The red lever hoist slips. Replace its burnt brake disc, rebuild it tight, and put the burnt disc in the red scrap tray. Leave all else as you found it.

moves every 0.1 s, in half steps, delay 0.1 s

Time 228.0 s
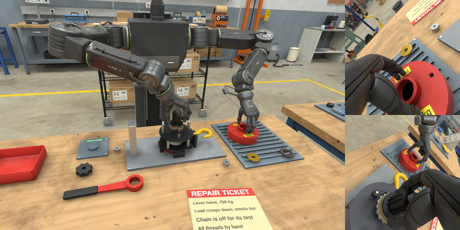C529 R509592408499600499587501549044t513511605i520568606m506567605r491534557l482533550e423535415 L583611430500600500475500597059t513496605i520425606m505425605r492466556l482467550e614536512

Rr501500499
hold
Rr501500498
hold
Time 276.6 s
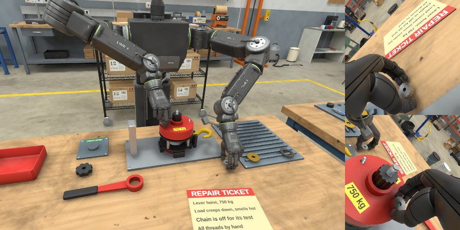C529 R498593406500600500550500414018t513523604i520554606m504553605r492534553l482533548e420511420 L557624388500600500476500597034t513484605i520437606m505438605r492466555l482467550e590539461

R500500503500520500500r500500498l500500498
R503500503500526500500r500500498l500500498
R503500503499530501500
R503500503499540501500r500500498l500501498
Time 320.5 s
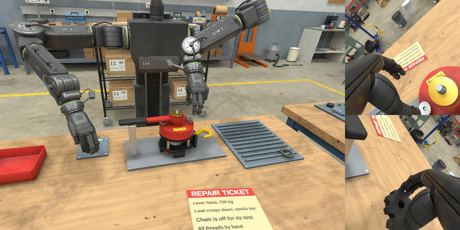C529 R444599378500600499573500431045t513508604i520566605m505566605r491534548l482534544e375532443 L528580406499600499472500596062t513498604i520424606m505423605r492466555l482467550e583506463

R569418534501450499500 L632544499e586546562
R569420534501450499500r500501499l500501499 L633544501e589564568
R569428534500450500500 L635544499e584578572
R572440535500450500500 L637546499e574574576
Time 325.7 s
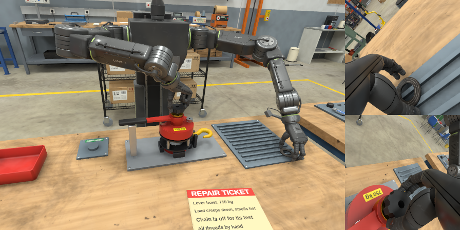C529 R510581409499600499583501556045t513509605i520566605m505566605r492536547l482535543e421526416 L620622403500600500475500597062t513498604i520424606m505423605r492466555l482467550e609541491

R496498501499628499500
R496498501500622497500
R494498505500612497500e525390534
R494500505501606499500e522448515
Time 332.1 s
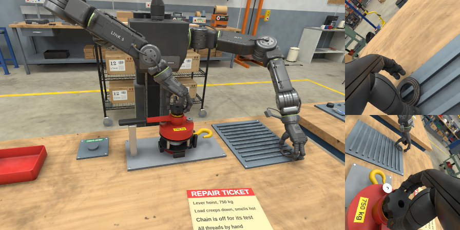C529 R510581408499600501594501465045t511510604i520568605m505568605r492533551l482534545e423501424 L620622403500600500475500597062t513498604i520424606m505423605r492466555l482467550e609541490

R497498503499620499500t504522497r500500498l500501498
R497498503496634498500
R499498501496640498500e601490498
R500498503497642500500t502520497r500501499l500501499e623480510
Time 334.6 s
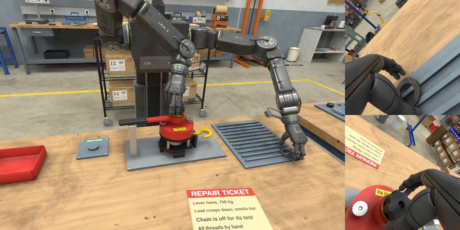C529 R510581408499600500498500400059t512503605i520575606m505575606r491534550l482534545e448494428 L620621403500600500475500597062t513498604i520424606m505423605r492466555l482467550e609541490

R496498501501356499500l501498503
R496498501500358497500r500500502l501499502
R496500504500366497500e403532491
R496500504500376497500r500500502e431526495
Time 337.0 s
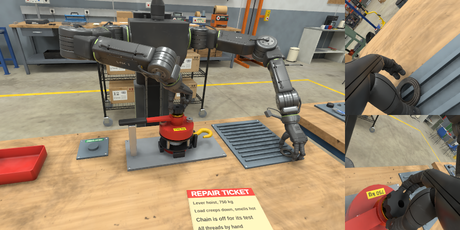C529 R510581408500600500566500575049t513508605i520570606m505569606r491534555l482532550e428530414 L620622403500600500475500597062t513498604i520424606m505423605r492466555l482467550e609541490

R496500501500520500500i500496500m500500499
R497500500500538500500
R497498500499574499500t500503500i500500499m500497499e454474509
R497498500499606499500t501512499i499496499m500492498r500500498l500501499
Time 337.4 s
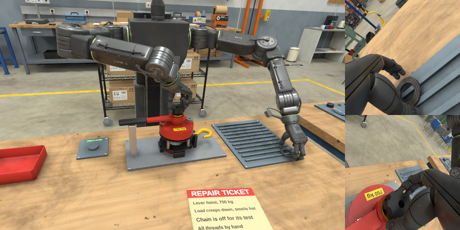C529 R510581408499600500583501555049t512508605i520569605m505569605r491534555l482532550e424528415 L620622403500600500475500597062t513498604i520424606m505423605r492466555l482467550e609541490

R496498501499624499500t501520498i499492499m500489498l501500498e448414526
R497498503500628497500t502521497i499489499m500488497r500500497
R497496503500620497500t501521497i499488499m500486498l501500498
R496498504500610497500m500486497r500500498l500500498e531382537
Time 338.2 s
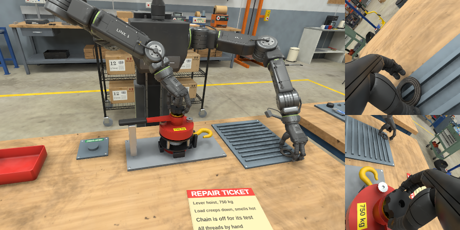C529 R510581408499600502572502431045t511510605i521568605m505568605r492533550l482533545e423504422 L620622402500600500475500597062t513498604i520424606m505423605r492466555l482467550e609541490

R500498503496642498500e605484499
R500498503497644500500e624478509
R498498504497642500500r500501499l500501499e643456532
R498498504497642503500e653442555
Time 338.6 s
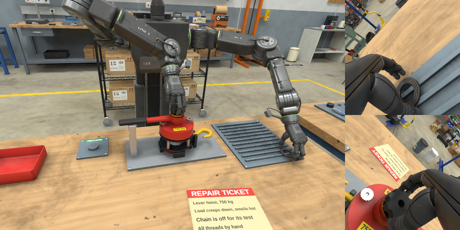C529 R510581408500600502509502400045t512510605i521568605m505568605r492534549l482534544e440501423 L620622403500600500475500597062t513498604i520424606m505423605r492466555l482467550e609541491

R497498503497642503500e645460555
R499496501497644503500e632478556
R499498501499642501500r500501499l500501499e622490560
R500496503499608501500e597492553
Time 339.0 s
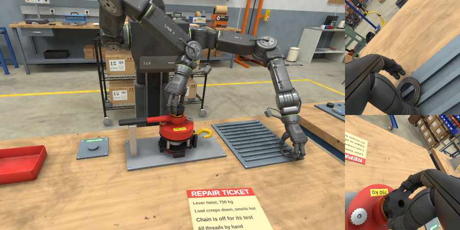C529 R510581408500600501428501431045t512509605i521567605m505567605r492535548l482535543e462495432 L620622403500600500475500597062t513498604i520424606m505423605r492466555l482467550e609541490

hold
R500496503497524500500
Rt504522496r500501499
hold
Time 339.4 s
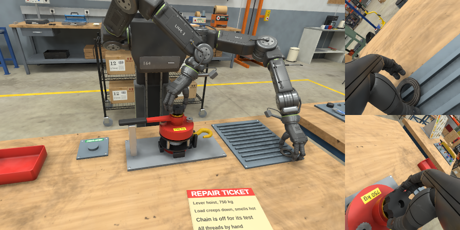C529 R510581408500600500417500445045t512509605i521567605m505567605r492535547l481535543e469494436 L620622402500600500475500597062t513498604i520424606m505423605r492466555l482467550e609541490

hold
R499498501500498500500t502513498i499493499m500492498
R499498501501492501500t500502500i500499500m500499500
R499498501501480501500t500499500i500501500m500501500e488504490
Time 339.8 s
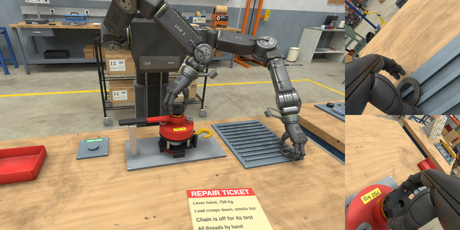C529 R510581408500600500417500444046t512509604i521568605m505568605r492536547l481535542e469494436 L620622403500600500475500597062t513498604i520424606m505423605r492466555l482467550e609541490

R499498501500462500500t500499500i500501500m500501500e473504482
R499498501500426500500t500498500i500502500m500502500e440512460
R499498501500392500500t499497500i500502500m500502500
R499498501499368499500t500495500i500506500m500506500r500499501l500499502
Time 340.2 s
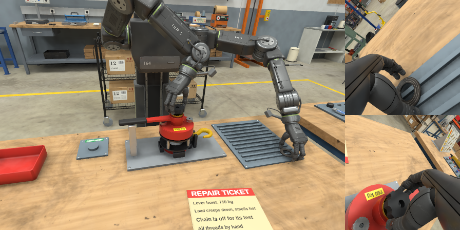C529 R510581408499600500441500419051t512507605i521571606m505571606r492536547l481535542e461494432 L620622403500600500475500597062t513498604i520424606m505423605r492466555l482467550e609541490

R497498503501358499500t500497500r500498505l500499503e387504462
R497498506501356499500i499503500r500500504l501498505e366530451
R496498504500356500500m500501500r500499503l500499503
R496500501500356497500r500500502l501498503
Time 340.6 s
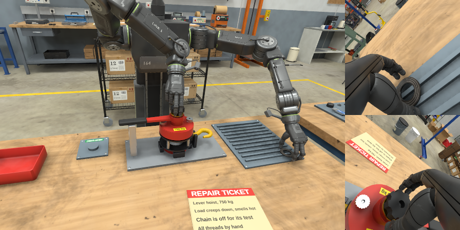C529 R510581408499600501529501404059t512504605i520575606m505576606r492534551l482533547e441497425 L620622403500600500475500597062t513498604i520424606m505423605r492466555l482467550e609541490

R496500501500358497500l501499502e386524488
R497498503500368497500r500500502l501499502e407526493
R496498504500378497500e432522497
R497498500500390497500r500500502l500500501e448534490
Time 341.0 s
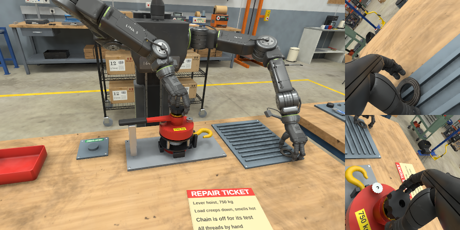C529 R510581409498600500582502443059t512503605i520575606m505575606r492534553l483532549e425500423 L620622403500600500475500597062t513498604i520424606m505423605r492466555l482467550e609541490

R497498497500396497500
R499498496500400497500r500500502
R499498499501394499500
R497498500503380497500
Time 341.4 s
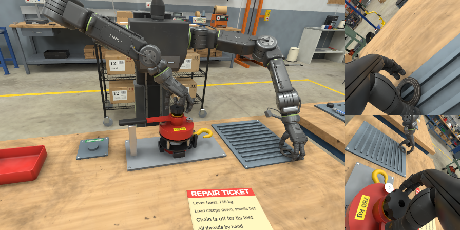C529 R510581408498600499600502507059t512503605i520575606m505575606r492534555l482532550e418512420 L620622403500600500475500597062t513498604i520424606m505423605r492466555l482467550e609541490

R499498501504366499500
R497498503504358496500e569592472
R500498506504376496500
R500498506504418496500
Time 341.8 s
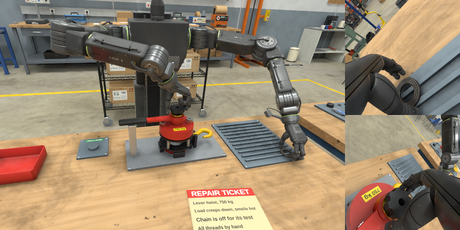C529 R510581408500600499574501568059t512504605i520575606m505575606r492534555l482532550e425529415 L620622403500600500475500597062t513498604i520424606m505423605r492466555l482467550e609541491

hold
hold
hold
hold
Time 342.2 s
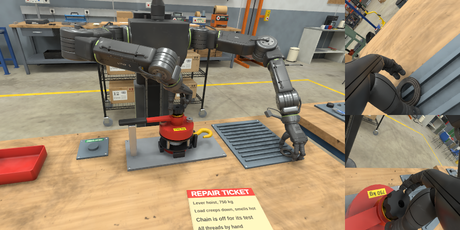C529 R510581408501600500561499579059t512504605i520575606m505575606r492534555l482532550e429531414 L620622403500600500475500597062t513498604i520424606m505423605r492466555l482467550e609541491

R499500501499502501500t500502500i500499500m500498500
R499498501499504501500t500504500i500496500m500495500
R499498501499506501500t500504500
R497498503500508500500t500504500i500496500m500495500
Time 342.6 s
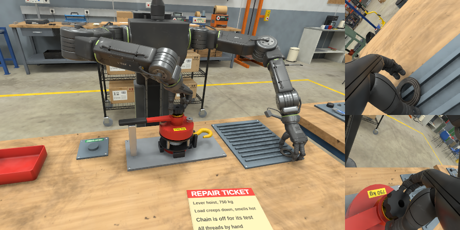C529 R510581408500600500562500578053t512506605i520572606m505572606r492534555l482532550e429530414 L620622403500600500475500597062t513498604i520424606m505423605r492466555l482467550e609541491

R497500503500508500500t500504500i500496500m500495500
R497500503500510500500t500504500i500496500m500495500
R499498501500520500500t500499500i500496500m500499500
R497498500500538500500t501504500i500499500m500498499e474484504
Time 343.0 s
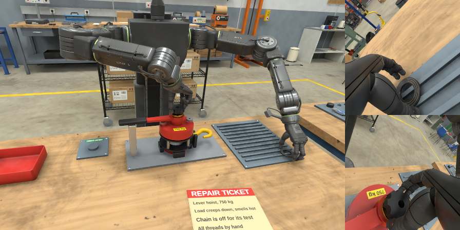C529 R510581409500600500567500574049t512508605i520569606m505569606r492534555l482532550e427530414 L620622403500600500475500597062t513498604i520424606m505423605r492466555l482467550e609541491

R497500500500574500500t502513499i500496499m500494498r500500498l500501499
R496500501499606499500t502521497i499492499m500490497l500500498
R497500503499626499500t502522497i499490499m500489498r500500497l501500498e446420524
R497498503499628499500t502522496i499488499m500487498l501500498
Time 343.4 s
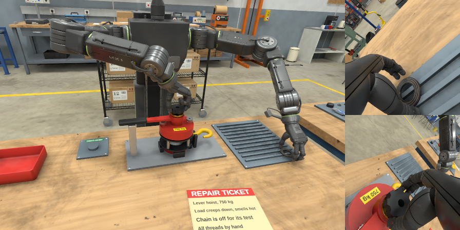C529 R510581408498600499595502532046t512510604i520569605m505568605r492534553l482533548e419523417 L620622403500600500475500597062t513498604i520424606m505423605r492466555l482467550e609541491

R497498503500620497500r500500498l501500498
R496498504500608497500r500500498l500500498e532380538
R497498506500600497500i498489499m500488497r499500498l500500498e527434521
R497500506501608499500
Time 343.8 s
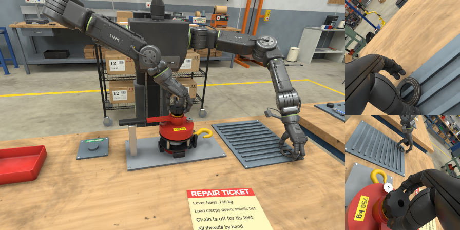C529 R510581408499600500595501468045t511510604i521568605m505568605r492534551l483533546e421504422 L620622403500600500475500597062t513498604i520424606m505423605r492466555l482467550e609541490

R497498503499622499500t504522496r500500498l500501498
R499498501497636497500
R500498503496642498500e599490496
R500498503497644500500i498488498r500501498l500501499e621482506
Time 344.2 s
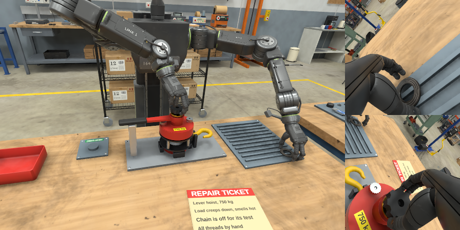C529 R510581408500600501550501413045t512510604i520569605m505568605r492534549l482534544e429504421 L620622403500600500475500597062t513498604i520424606m505423605r492466555l482467550e609541490

R500498503497644503500e645458528
R500498503497644503500e657442554
R500498503497646503500e649458557
R499498501497646503500e633478557
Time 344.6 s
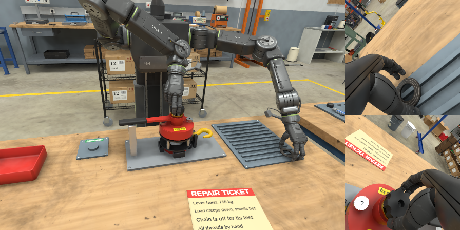C529 R510581408500600501471501404045t512510604i520568605m505568605r492535548l482534543e453496428 L620622403500600500475500597062t513498604i520424606m505423605r492466555l482467550e609541490

R499498501499644501500t504522496i499489499r499501499l500501500e625490560
R500496503499612501500e598492554
R500496503499566501500
hold
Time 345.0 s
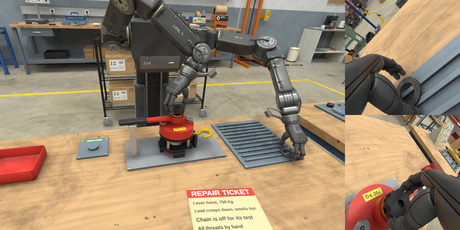C529 R510581408500600500417500444045t512510604i520568605m505568605r491536547l482535543e469494436 L620622403500600500475500597062t513498604i520424606m505423605r492466555l482467550e609541490

hold
hold
R499498501500498500500t504520497i499490499m500490498
R499498501500492500500t502509499i499496499m500495499
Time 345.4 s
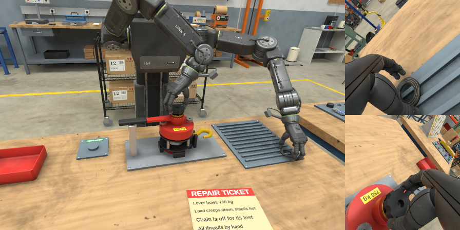C529 R510581408500600500416500446045t512510604i520568605m505568605r491536547l482535543e470494436 L620622403500600500475500597062t513498604i520424606m505423605r492466555l482467550e609541490

R499498501500480500500t500499500i500501500m500501500e490502492
R500498500500462500500e475504482
R499498501500432500500t500498500i500501500m500502500e444512462
R499498501500402500500t500498500i500502500m500502500e423508457
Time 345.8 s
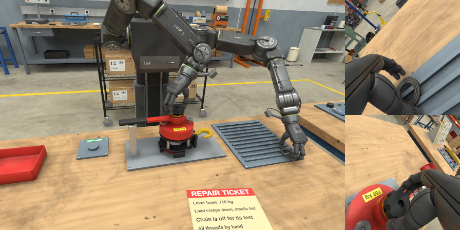C529 R510581408500600500427500431049t512508604i520570605m505570605r491536547l482535543e466494434 L620622403500600500475500597062t513498604i520424606m505423605r492466555l482467550e609541490

R499498501500382500500t500496500i500504500m500503500
R497498503500374500500t500495500i500505500m500505500r500500503l500498502e405498470
R498498504500372500500t500497500r500499503l500499502e391512464
R498498504501372499500r500498506l501498505
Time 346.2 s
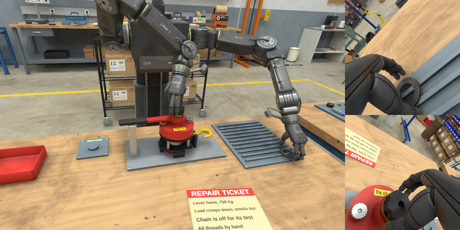C529 R510581408499600500488500401059t512503604i520575605m505574605r491535549l481534544e450494428 L620622403500600500475500597062t513498604i520424606m505423605r492466555l482467550e609541490

R497500503501370499500r500500504l501499503
R496500501500370497500r500500503l500500501
R494500503500370497500r500500502l500500501
R494500503501374499500e411528492
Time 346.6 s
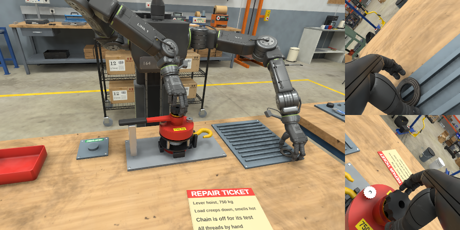C529 R510581408499600500558501419059t512503604i520575605m505575605r491535553l482533547e431498424 L620622403500600500475500597062t513498604i520424606m505423605r492466555l482467550e609541490

R496498501501382499500
R497498500500392497500r500500501l500500501e455528492
R500496497499398496500l500500501e449574476
R500498497499398496500l500500501e447624462
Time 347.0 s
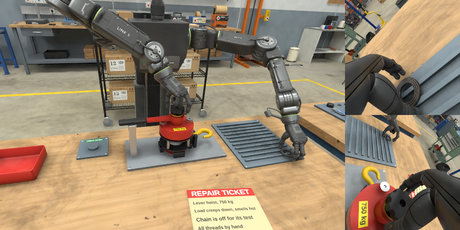C529 R510581409498600499597501477060t512503604i520575605m505575605r491534555l482533549e422503423 L620622403500600500475500597062t513498604i520424606m505423605r492466555l482467550e609541490

R497498497503392497500l501500501
R494500500503384497500
R497498503504376499500l501500501
R498498504503372497500l500500501e561574477
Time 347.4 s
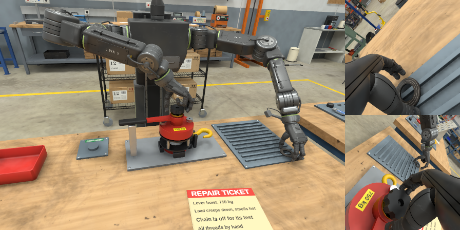C529 R509581408499600499594502533060t512503604i520575605m505575605r491534555l482533549e418525417 L620622402501600500475500597062t513498604i520424606m505423605r492466555l482467550e609541490

R501498504503378497500e583546481
R501498504503412497500
R501498504503450500500
hold
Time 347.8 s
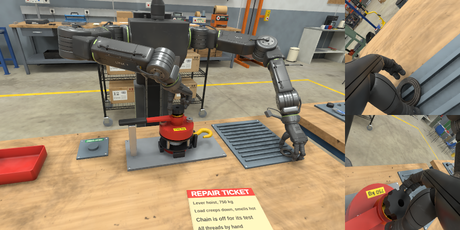C529 R510581408500600500562500579060t512503604i520575605m505575605r491534555l482533550e428530414 L620622403500600500475500597062t513498604i520424606m505423605r492466555l482467550e609540490

hold
R497498503500500500500
hold
R497500503500502500500t500506500i500495500m501495500
R497500503500504500500
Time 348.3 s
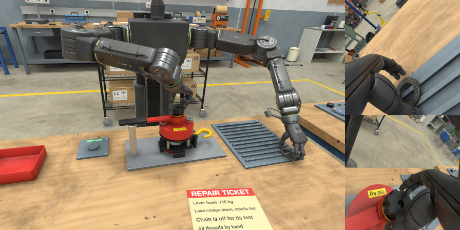C529 R510581408500600500561500579059t512503604i520575605m505575605r491534555l482533550e429531414 L620622403500600500475500597062t513498604i520424606m505423605r492466555l482467550e609540490

R496500501500506500500t500506500i500495500m500495500
R496498501499508499500t500505500i500495500m500495500
R497498503499508499500t501500500i500495500m500495500
R497498503500508500500t501501500i500499500m500499500
